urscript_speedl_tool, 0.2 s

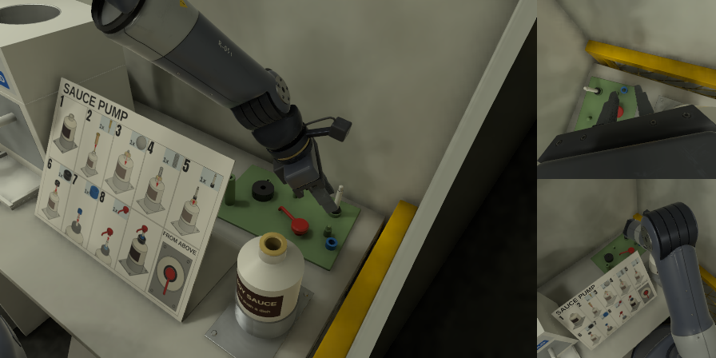R 133 438 458, 57 82 1, 1 0 -100, 31. Base. Camera 613, 4 66 75, 100 -7 0

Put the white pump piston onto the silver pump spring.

speedl(in_tool([-0.031, -0.215, 0.145, 0.12, 0.18, -0.18]), a=5)
rq_move(183)
set_base([0.000, 0.000, 0.00])
